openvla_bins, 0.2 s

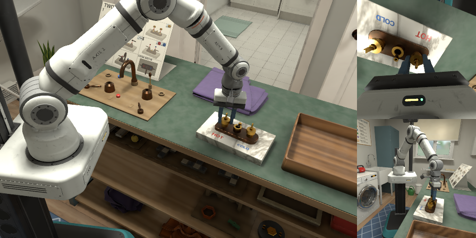R 177 3 1122, -5 79 62, -99 -11 6, 32. Base. Camera 753, 6 -79 -61

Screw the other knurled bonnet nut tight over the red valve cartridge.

128 128 128 128 128 128 0 128 128 128
